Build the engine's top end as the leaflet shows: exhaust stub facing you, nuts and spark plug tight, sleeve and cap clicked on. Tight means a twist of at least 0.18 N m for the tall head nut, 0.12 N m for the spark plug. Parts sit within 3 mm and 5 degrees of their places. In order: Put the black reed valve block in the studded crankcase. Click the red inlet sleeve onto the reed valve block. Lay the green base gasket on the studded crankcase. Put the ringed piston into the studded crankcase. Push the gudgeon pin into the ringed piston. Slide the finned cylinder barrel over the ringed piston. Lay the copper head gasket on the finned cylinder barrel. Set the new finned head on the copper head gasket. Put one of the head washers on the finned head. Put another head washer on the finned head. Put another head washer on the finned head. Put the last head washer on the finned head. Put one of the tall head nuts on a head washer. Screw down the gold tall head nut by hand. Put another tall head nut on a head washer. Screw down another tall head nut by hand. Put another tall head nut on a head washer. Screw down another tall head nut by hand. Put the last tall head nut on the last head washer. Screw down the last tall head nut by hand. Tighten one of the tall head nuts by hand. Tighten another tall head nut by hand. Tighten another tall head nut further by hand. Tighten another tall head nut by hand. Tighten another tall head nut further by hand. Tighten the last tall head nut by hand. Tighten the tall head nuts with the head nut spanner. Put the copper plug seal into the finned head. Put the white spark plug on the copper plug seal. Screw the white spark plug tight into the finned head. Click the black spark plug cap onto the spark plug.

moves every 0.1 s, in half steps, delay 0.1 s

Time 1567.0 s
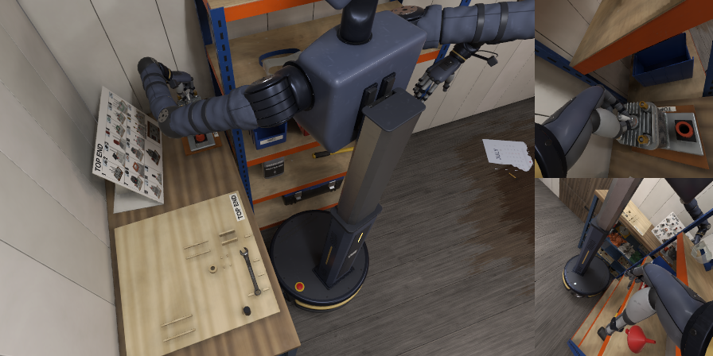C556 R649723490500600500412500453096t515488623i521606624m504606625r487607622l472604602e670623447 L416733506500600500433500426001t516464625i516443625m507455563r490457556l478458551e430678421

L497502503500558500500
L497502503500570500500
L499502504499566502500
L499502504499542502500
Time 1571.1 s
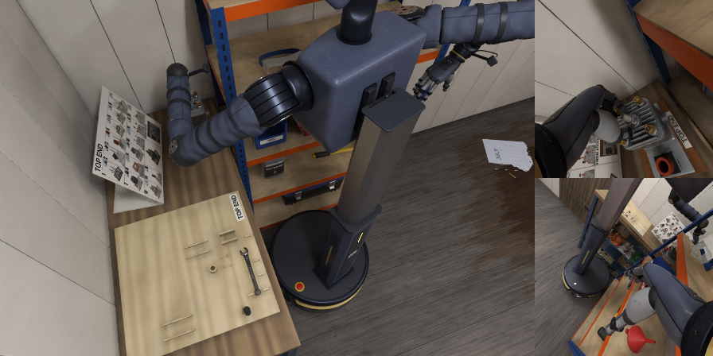C556 R648723490500600500412500453096t515488623i521606624m504606625r487607622l472604602e670623447 L415733507501600500545500411018t515476625i516430625m506457574r490460566l479461559e437693405

L500502500
hold
hold
hold
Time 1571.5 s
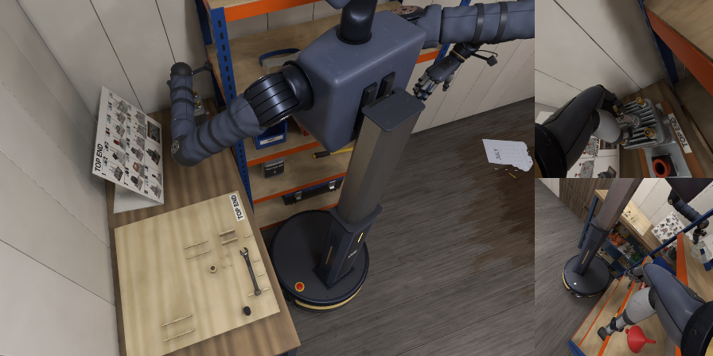C556 R648723490500600500412500453096t515488623i521606624m504606625r487607622l472604602e670623447 L415733507500600500549500413018t515476625i516430625m506457574r490460566l479461559e438694406

hold
hold
Lm499501497r499500497l500500498
hold
Lm499500497
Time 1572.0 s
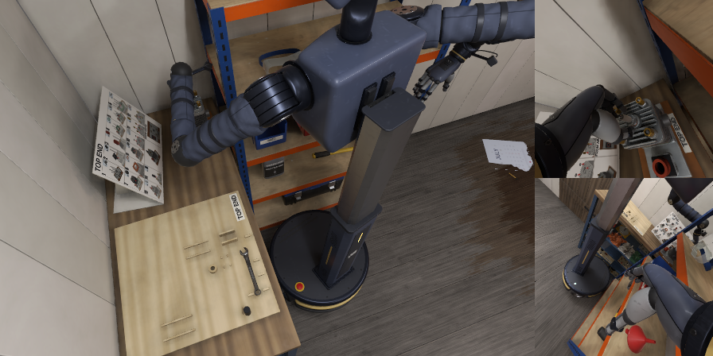C556 R648723490500600500412500453096t515488623i521606624m504606625r487607622l472604602e670623447 L415733507500600500549500413018t515476625i516430625m506457573r490460564l479461558e438694406

Lm500500497r500501498l500501499
Lm500500497l501501499
Lm500500497l501501499
Lm500501498r500501498l501500498
Lm500501498l500500498
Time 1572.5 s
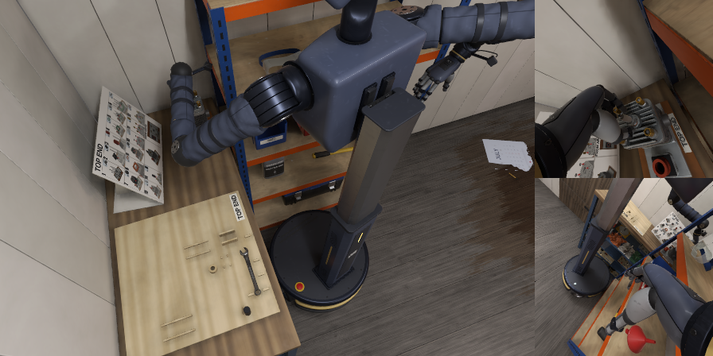C556 R648723490500600500412500453096t515488623i521606624m504606625r487607622l472604602e670623447 L415733507500600500549500413017t515476625i516430625m505457568r490461562l479462556e438694406

Lm500501498r500501498l500501499
Lm500501498r500501498l501501499
Lm500501498
Lm500501498
hold
L500502498
L500506498
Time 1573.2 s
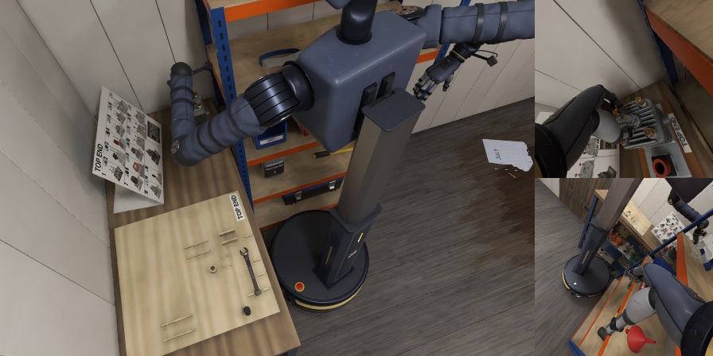C556 R648723490500600500412500453096t515488623i521606624m504606625r487607622l472604602e670623447 L415734507500600500549500413016t515476625i515430625m505460564r490462559l479462554e438694406

L500506498
L500506498
hold
hold
